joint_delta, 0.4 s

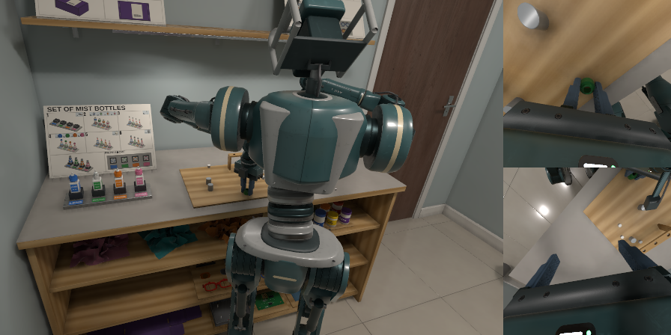R joints 91 14 -79 96 -87 101 -98, 417 3 256, 0 0 -100, 0 100 0, 110. L joints 77 52 -113 130 61 -71 -122, 291 183 26, -1 0 -100, -45 -89 1, 25. Torso joints 441. Base. Camera -767 36 663, 89 11 -44, 17 -98 8

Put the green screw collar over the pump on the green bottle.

L520626546491564495627475 B500500500
